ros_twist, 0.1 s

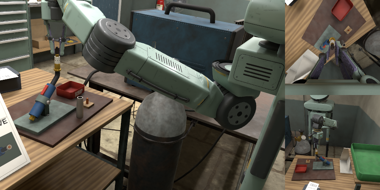R 780 103 251, 0 0 -100, -66 -76 0, 15. Camera 126 675 502, 43 -80 -42, -84 -52 12

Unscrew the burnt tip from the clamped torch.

twist: {linear: {x: 0.012, y: 0.006, z: -0.001}, angular: {x: 0.00, y: 0.00, z: -2.04}}
gripper: {position: 0.015}
